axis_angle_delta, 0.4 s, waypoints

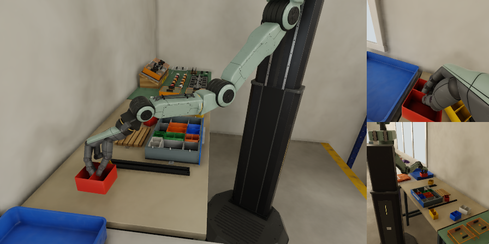R 819 -298 147, 38 15 -91, 44 -90 4, 0, tips 19 48 148, 30 65 149, 8 64 150, -13 52 68. Base. Camera 1176 304 653, -74 -52 -43, -59 81 4

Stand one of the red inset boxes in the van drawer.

position: -13.7 -0.2 -0.1; rotation: -0.25 -0.11 0.96 1.2; thumb: 0.1 1.5 -0.5; index: -0.1 -0.7 -0.3; middle: -0.1 -0.8 -0.4; ring: 0.0 0.0 0.0
base: 0.0 0.0 0.0
